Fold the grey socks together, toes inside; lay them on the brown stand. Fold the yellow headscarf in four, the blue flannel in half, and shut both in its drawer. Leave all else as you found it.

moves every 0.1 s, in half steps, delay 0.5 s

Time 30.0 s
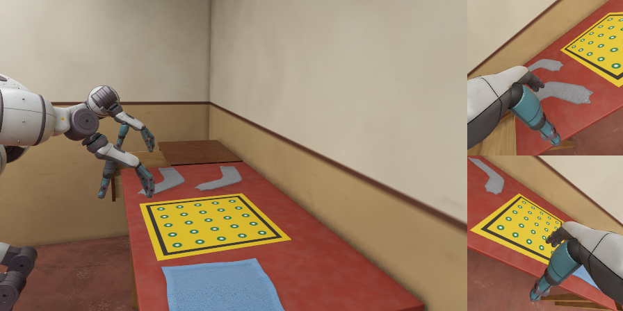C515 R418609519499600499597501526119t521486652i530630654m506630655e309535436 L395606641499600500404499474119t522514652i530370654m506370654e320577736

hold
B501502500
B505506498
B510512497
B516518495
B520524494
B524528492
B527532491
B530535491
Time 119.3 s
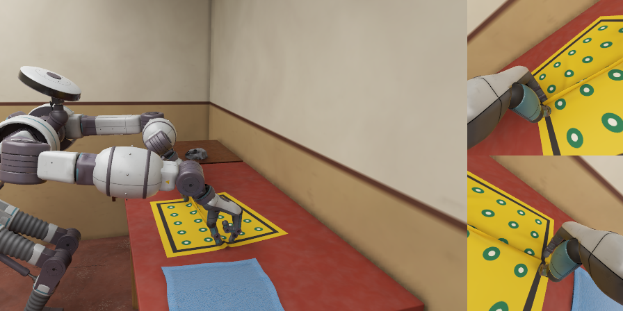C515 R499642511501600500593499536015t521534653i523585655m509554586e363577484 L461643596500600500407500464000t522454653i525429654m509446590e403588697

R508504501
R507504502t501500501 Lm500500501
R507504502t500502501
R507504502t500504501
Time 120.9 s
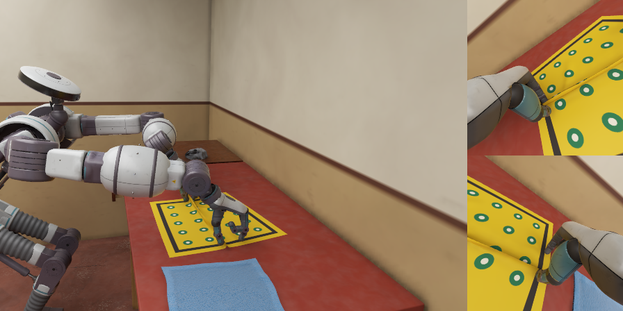C515 R503642513502600501593498536028t522525653i521593655m509554593e368576487 L461643596500600500407500464000t522454653i524429654m509446592e403588697

R494508495t501518497i503479496
R492506496t501517496i503482496m500500496
R493504498t501515496i502485496m500500496
R495502496i501492499m500500496
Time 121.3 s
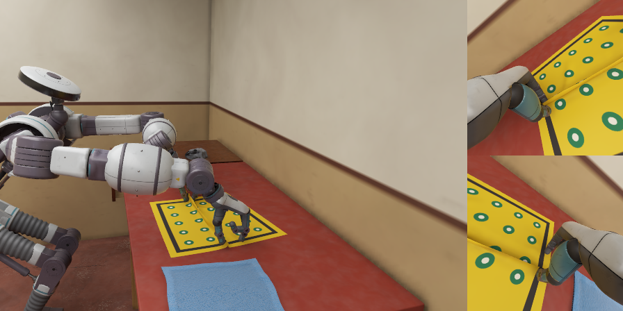C515 R504642513498600499593502536026t522527653i522593655m509554593e370574489 L461643596500600500407500464000t522454653i524429654m509446592e403588697

R495500496t500500501i500500501m500500496
R493500498t499498502m500500496
R494500499t499497502i499503502m500500496
R496502498t498489504i498511504m500500506
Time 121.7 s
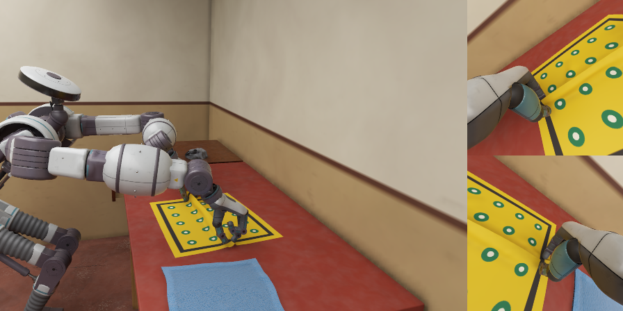C515 R502643512498600499593502536000t523545650i525571651m509554588e369575488 L461643596500600500407500464000t522455653i524429654m509446592e403588698

R495502496t499492503i498511504m500501511
R495504496t499496502i498508503
R495506496t500504499i499501500m500501504
R495508496t501509498i501495499m500500497
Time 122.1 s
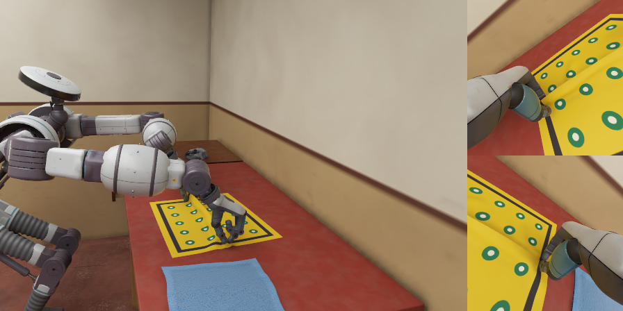C515 R501643511498600499593503536000t523547650i525569651m509554582e367575487 L461643596500600500407500464000t522455653i524429654m509446592e403587697

R495508496t501511497i501491497
R495506496t501510498i502491498m500500496
Rm500500496
Rt500502500i500498500m500500496
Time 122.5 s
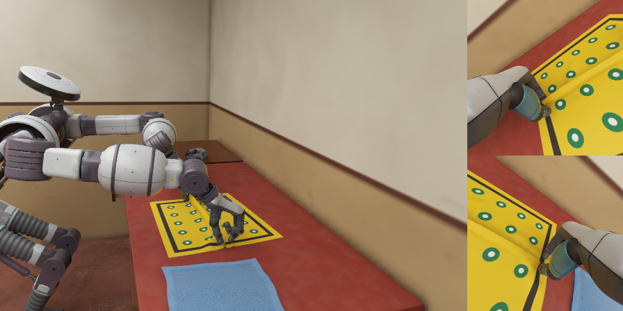C515 R499642511498600499593502536005t521540653i524576654m509554592e366575486 L461643596500600500407500464000t522455653i524428654m509446592e403588697

R500504500i500499500m500500496
Rt499498501i499502501m500500496
Rm500500496
Rt499497501i499503501m500501499
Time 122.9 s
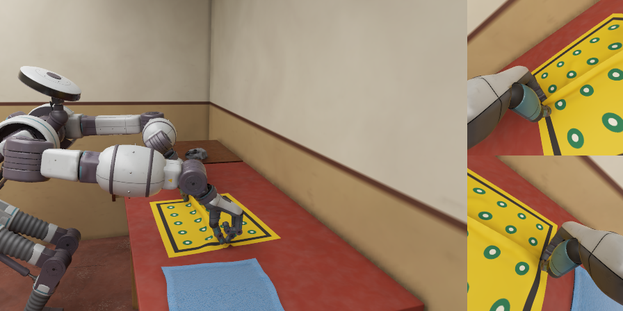C515 R498642511498600499593502536000t522551651i525568652m509554588e365575485 L461643596500600500407500464000t522455653i524428654m509446592e403588697

Rm500500502
Rt500498501i499504502m500500504
Rm500500504
R502502499t500497501i499506502 Lt500497499i500501500
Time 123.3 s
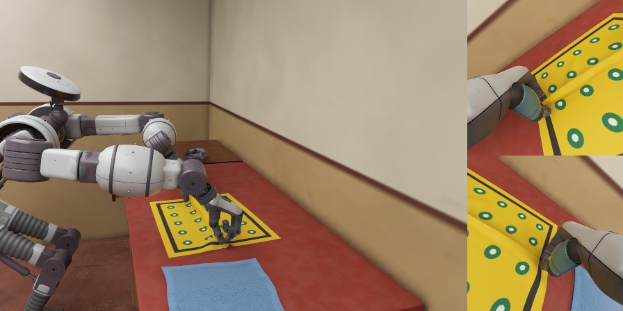C515 R498642511498600499593502536000t522549652i525568653m509554583e365575485 L461643596500600500407500464000t522455653i524428654m509446592e403587697

R502496499502500499500t500490500i498512501m500500504 Lt500493498i501506499m500500497
R502490499t500482501i498518501m499500506 Lt501489496i502510497m500500496
R502484499t500482500i498516500m499500503 Lt501490497i502510497m500500496
R500482500500500497500m500500503 Lm500500496
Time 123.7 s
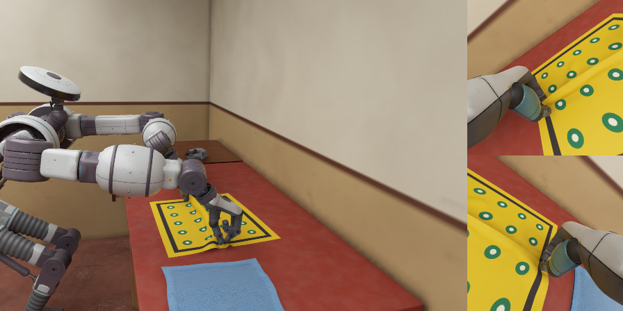C515 R498642511498600499593502536000t521547653i525568654m509554585e365575485 L461643596500600500407500464000t522455653i524428654m509446592e403588697

R499482498m500500502 Lm500500496
R499484498 Li501509497m500500496
R499486498502500499500 Lm500500496
R497488500 L500502500m500500496
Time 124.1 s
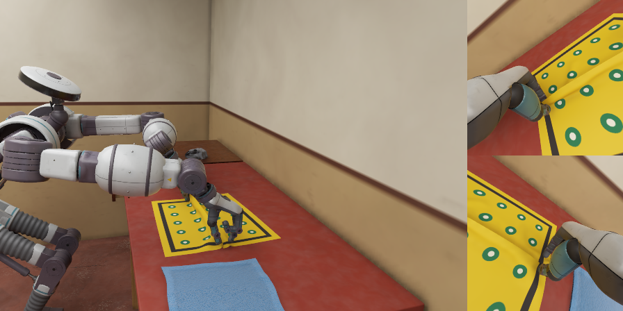C515 R498641511498600499593502536014t521534654i523583655m509555590e364575485 L462643596500600500407500464000t522451652i525431654m509446588e403587698

R496490498 L500500500t501491497m500500496
R497490500 L500494500m500499497
R497492500 L500488500
R496494498 L500484500
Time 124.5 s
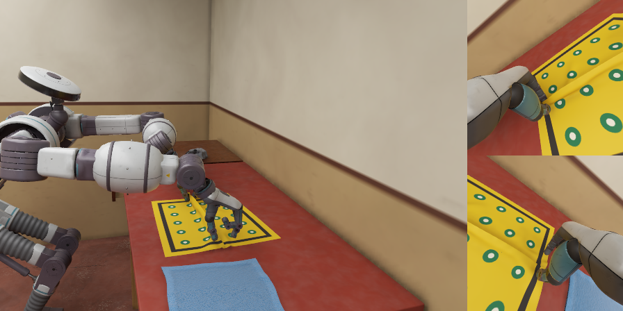C515 R498637510500600500593500536026t521526653i522590655m508555592e363575484 L462643596500600500407500464000t522450652i525431654m509445583e403587698

R495498496 L500484500
R496500498 L500484500
R497500500 L500486500
R497498500 L500490500
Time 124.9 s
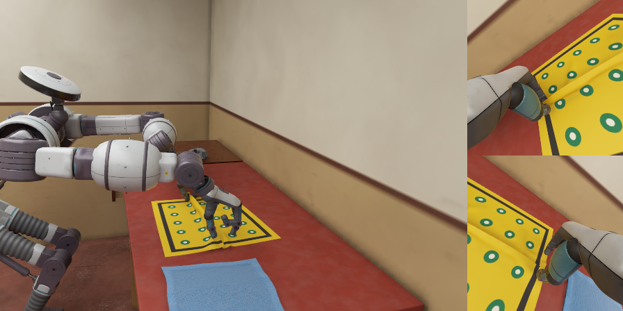C515 R497635510500600500593500536026t521526653i522590655m508555593e362575484 L462642596500600500407500464000t522450652i525431654m509445579e403587697

L498494501
hold
L500500500
hold
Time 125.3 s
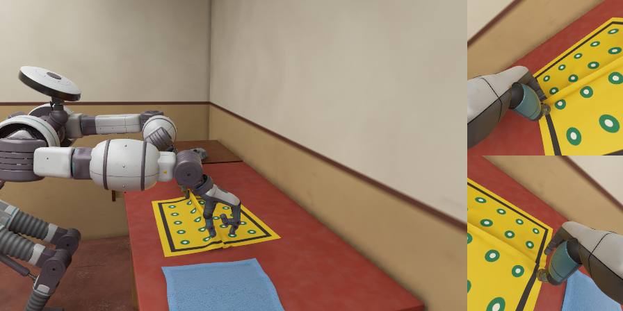C515 R497634510500600500593500536026t521526653i522590655m508555593e361575483 L462639596500600500407500464000t522450652i525431654m509444579e403586697

hold
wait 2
R498502504t500498500i499502500
R498504507t500494500i499506500
R496504508498500501500t500492500i499508500
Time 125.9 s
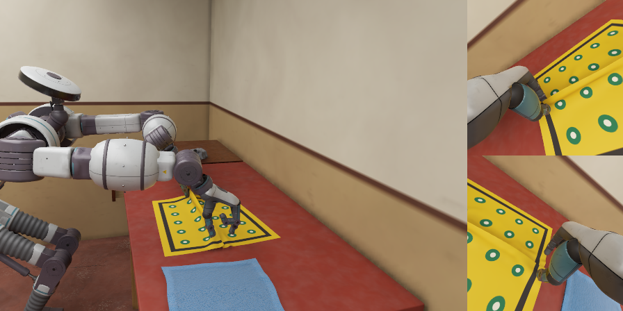C515 R496634510500600500593500536026t521526653i522590655m508555593e361575483 L462638596500600500407500464000t522450652i525431654m509444579e403585697

R496504508i500506500
R496502508
R498506507501500502500
R498516504
R498526501
R500528500
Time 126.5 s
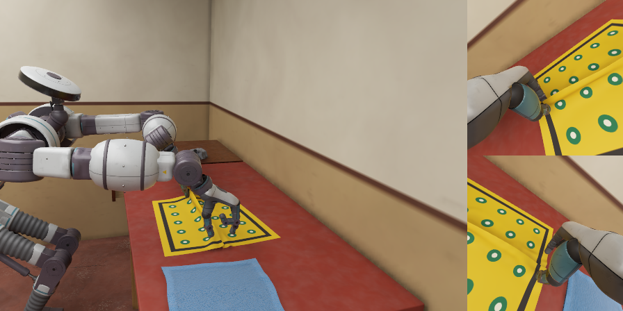C515 R496635511500600500593500536033t521521653i521595655m508555593e361575483 L462638596500600500407500464000t522450652i525431654m509444579e403585697

R500526500
R500522500
R500518500
R500510500
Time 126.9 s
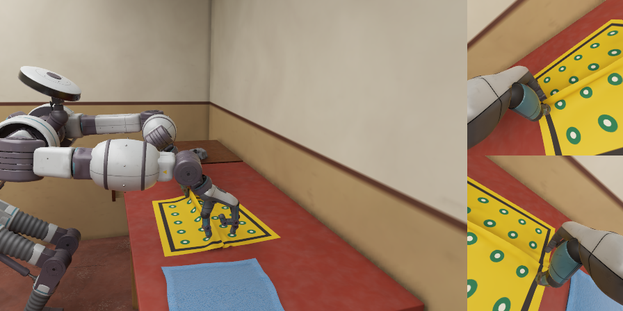C515 R495636512499600500593501536038t521518653i522598655m508555593e361575483 L461638596500600500407500464000t522450652i525431654m509444579e403585697

Rt501502500i500498500
R501508502t500505500i500497500
R503508500t501509499i501492499m500500498
R503506500t501516498i502485498m500499496
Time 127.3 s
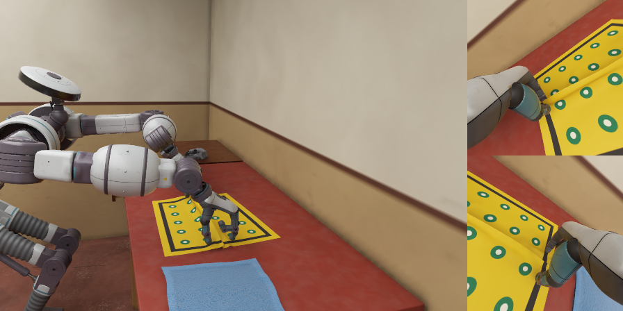C515 R495642512499600500593501536038t521518653i522598655m508555593e361576483 L462638596500600500407500464000t522450652i525431654m509444579e403585697

R503506500t502523496i503478496
R503506500498500501500t501520496i503479496m500500496
R503504500t501514497i502486497m500500496
R504502502t500504500i501496500m500500496
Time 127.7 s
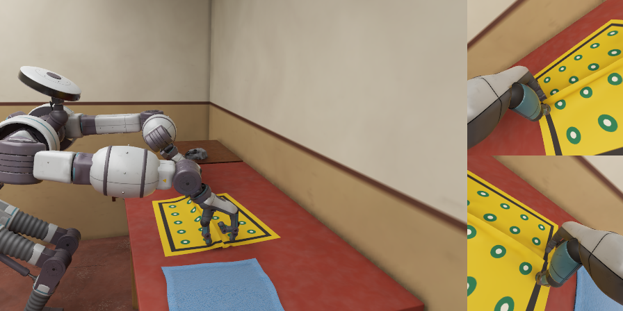C515 R495642512500600500593500536036t521520653i521597655m508555593e361576483 L461638596500600500407500464000t522450652i525431654m509444579e403585697

R504500502t499499502i499501502
R504500502t499495502i499505502m500500501
Rt499490503i499509503m500500505
R504502499t499488503i498511503m500500506
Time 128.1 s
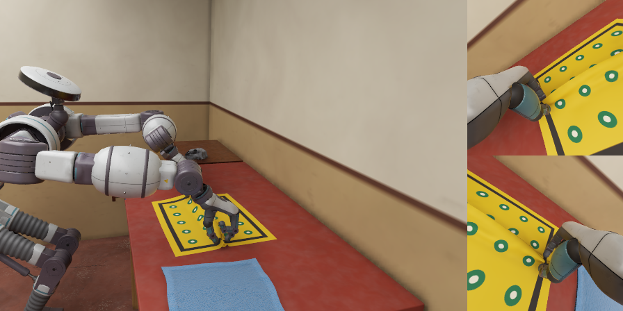C515 R496643512499600500593501536003t523542650i524576651m508554588e362576483 L462638596500600500407500464000t522450652i525431654m509444579e403585697

R504504499t499492503i498508503m500501506
R506506501t499496501i499504502m500500503
Rt499501500i499503501m500501502
R506508501t500502500i500502501
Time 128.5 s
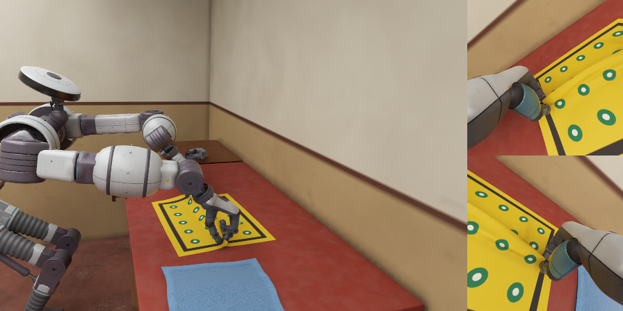C515 R496643513499600500593501536000t523545650i525572652m509554585e363576484 L461638596500600500407500464000t522450652i525431654m509444579e403585697

Rt501509498i501496499m500500499
R506508501t502517496i502488497m500500496
Rt502523493i503481494
R501506502m500500496
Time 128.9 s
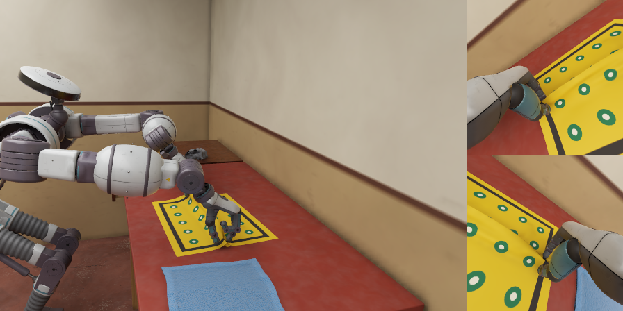C515 R497642513499600500593501536011t522535653i523579654m509554592e363575484 L461638596500600500407500464000t522450652i525431654m509444579e403585697

Rm500500496
Rt500510497i501491497m500500496
Rt500507498i501493498m500500496
Rt500505499i501495499m500500496
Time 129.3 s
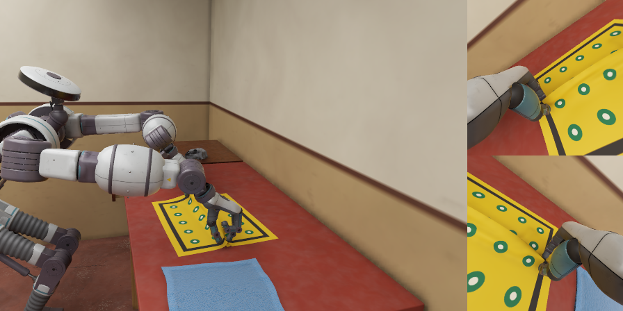C515 R498642513499600500593501535000t522544651i524574653m509554591e364575485 L461638596500600500407500464000t522450652i525431654m509444579e403585697

Rt499502500i500498500m500500496
Rt500504499i501496499m500500496
Rt500506499i501495499m500501497
hold
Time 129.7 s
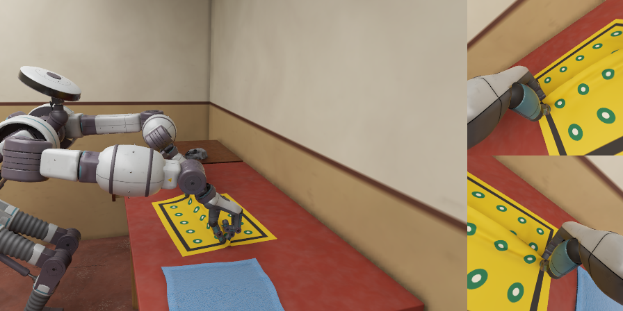C515 R498642513499600500593501535000t523550650i525569652m509555585e364575485 L461638596500600500407500464000t522450652i525431654m509444579e403585697

hold
Rt500507498i501494498
Ri501493498
hold
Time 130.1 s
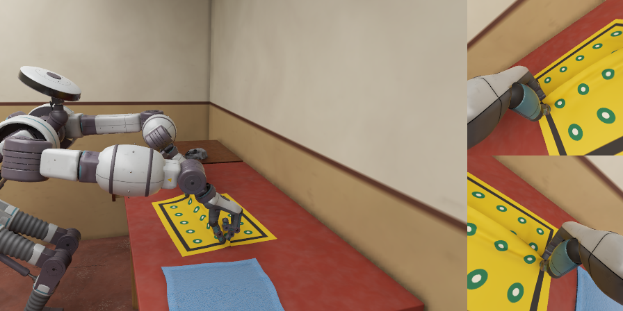C515 R498642513499600500593501535000t522549651i525569653m509555580e364575485 L461638596500600500407500464000t522450652i525431654m509444579e403585697

hold
R500498500t500508498
R500486500e499504498
R500472500 L500496500e500492497
R500462500t500508497i501492497 L500486500e499484498
R500452500 L500472500
R500448500 L500460500
R500462500 L498468501
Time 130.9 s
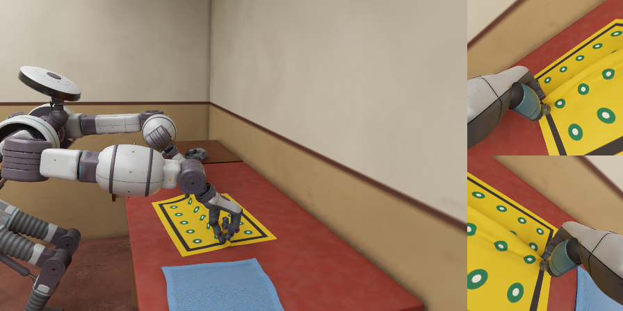C515 R498642513499600500593501536000t522549652i525569653m509556579e364575485 L461638596500600500407500464000t522450652i525431654m509444579e403585697

L500484500
R500498500
hold
hold
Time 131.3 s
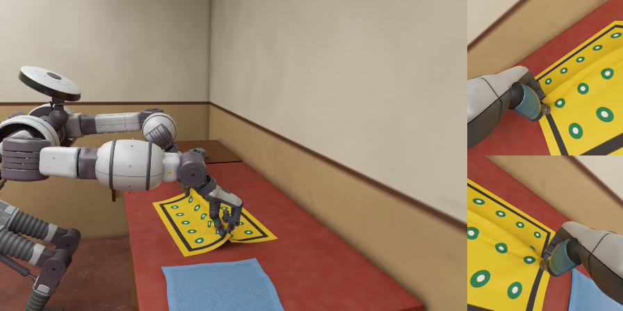C515 R498635513499600500593501536000t522550652i525569653m509556579e364574485 L462635596500600500407500464000t522450652i525431654m509444579e403583697

hold
hold
hold
L500500500
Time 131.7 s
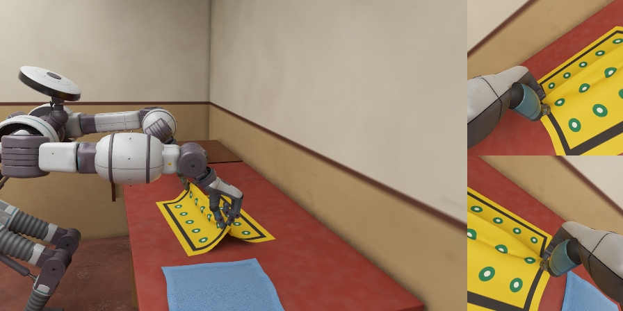C515 R498630513499600500593501536000t521550652i525569653m509556579e364573485 L462631596500600500407500464000t522450652i525431654m509444579e403581697

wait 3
R500496500 L500496500
R499470498502498496500 L496470498502498496500
R495440496504496489500 L490440497506496491500e492438489
R489416496506494485500 L484416495505494486500e485406484
R485406496506494485500 L481406492506494485500e482406483
R485404496506494485500 L477406492506494488500e483428480
R482410496506492488500 L472410489506492488500e482436476
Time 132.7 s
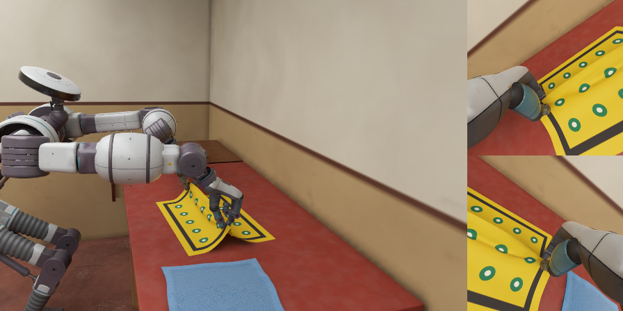C515 R498630513499600500593501536000t521550652i525569653m509556579e364572485 L461631596500600500407500464000t522450652i525431654m509444579e403581697

R475416494506490491500 L459416486506492491500e472414473
R467422490504490495500 L446424481505492494500e470416470
R459430488502490496500 L432430476503490498500e475436466
R453446490502490499500 L424446472502490499500e472440463
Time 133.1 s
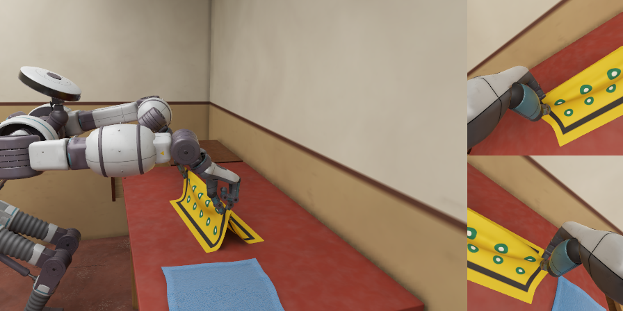C515 R497614513508600503592492539000t521550652i525569653m509556579e359572482 L459615595508600503408509461000t522450652i525431654m509444579e400566695

R452460489500490500500 L421458472500488500500e466430461
R449470488501488502500 L414468469501488502500e470446457
R445482486501488502500 L410482467501488502500e468448454
R443494488501488502500 L409496466501488502500e464448449
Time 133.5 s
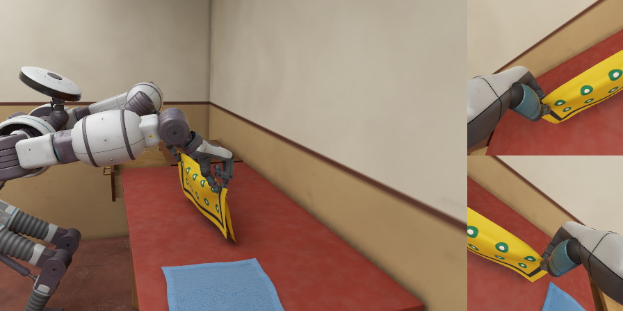C515 R492597512515599507588483544000t521550652i525569653m509556579e353572479 L452597593515599507412517456000t522450652i525431654m509444579e395550690

R442506486500486500500 L408504464501486502500e470462447
R444514489500486500500 L410514467501486502500e483486450
R469524506500488503500 L438524484500488503500e487490470
R496532525498490504500 L472534506499492506500e497496492
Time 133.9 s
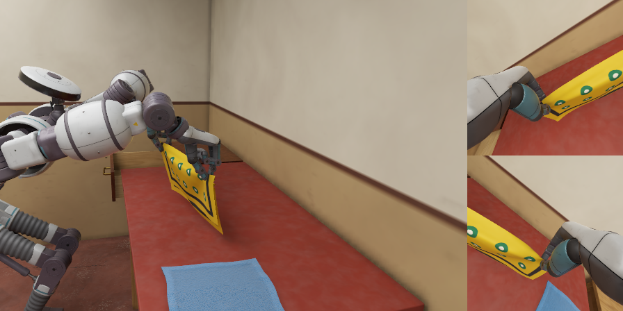C515 R482587509515598509585482550000t521550652i525569653m509556579e347574476 L435588587516598509416518449000t522450652i525431654m509444579e389538682

R532534543496494505500 L518534531498494507500e511510524
R557532552496498505500 L552532549e520520547
R568532554496500505500 L568532554496500505500e523526558
R568528554498500504500 L570528553496500505500e522524559
